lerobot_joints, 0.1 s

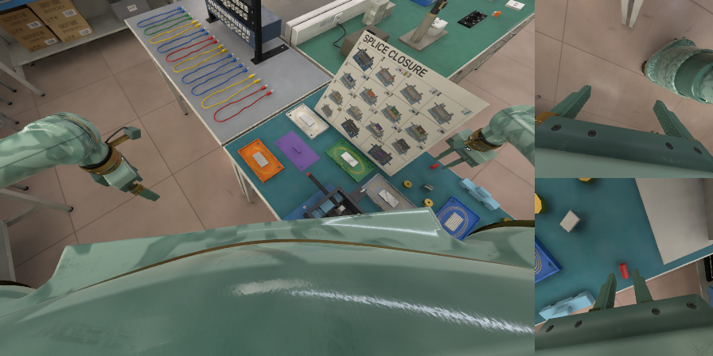R joints 30 64 -35 44 102 -82 -116, 351 -676 41, 1 0 -100, 95 31 1, 28. L joints 48 73 -65 127 98 -97 32, 332 326 145, 0 -1 -100, -76 -65 1, 110. Torso joints 401. Base. Camera 105 -6 614, 40 -4 -92, -10 -99 0
{"right_j1.pos": 30.2, "right_j2.pos": 64.5, "right_j3.pos": -35.1, "right_j4.pos": 44.0, "right_j5.pos": 102.0, "right_j6.pos": -81.6, "right_j7.pos": -115.6, "right_grip.pos": 25, "left_j1.pos": 48.2, "left_j2.pos": 73.5, "left_j3.pos": -65.2, "left_j4.pos": 126.5, "left_j5.pos": 98.2, "left_j6.pos": -97.4, "left_j7.pos": 31.9, "left_grip.pos": 100, "t1.pos": 400.8, "forward.pos": 0.0, "left.pos": 0.0, "turn_left.pos": 0.0}

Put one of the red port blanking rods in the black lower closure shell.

{"right_j1.pos": 31.1, "right_j2.pos": 62.0, "right_j3.pos": -35.0, "right_j4.pos": 40.0, "right_j5.pos": 100.4, "right_j6.pos": -79.6, "right_j7.pos": -118.6, "right_grip.pos": 25, "left_j1.pos": 48.2, "left_j2.pos": 73.5, "left_j3.pos": -65.2, "left_j4.pos": 126.5, "left_j5.pos": 98.2, "left_j6.pos": -97.4, "left_j7.pos": 31.8, "left_grip.pos": 100, "t1.pos": 400.8, "forward.pos": 0.1, "left.pos": 0.0, "turn_left.pos": 0.0}
